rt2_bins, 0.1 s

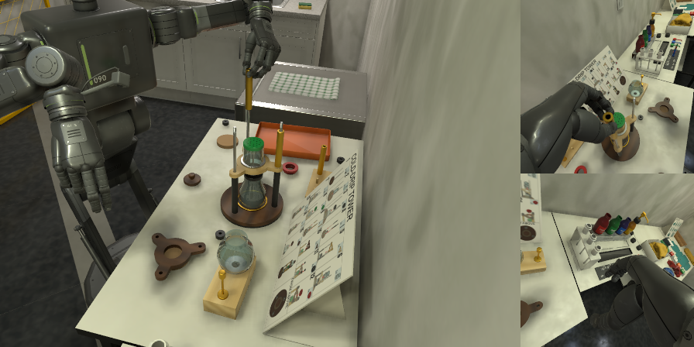R 480 -267 342, 0 0 -100, 94 -34 0, 69, tips 16 5 124, 21 90 125, 4 89 125, -10 40 66, -21 39 60. L 390 218 411, -8 -45 -89, -98 20 -1, 10, tips 16 -36 125, 22 -61 123, 3 -61 122, -10 -40 66, -21 -39 60. Base. Camera 1048 -465 803, -52 60 -61, 73 68 4

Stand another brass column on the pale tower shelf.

0 128 128 128 128 128 128 71 128 128 128 128 128 128 128 128 128 128 128 128 128 128 128 128 128 116 128 128 128 255 128 128 128 128 128 128 128 128 128 128 128 128 128 128 128 128 128 128
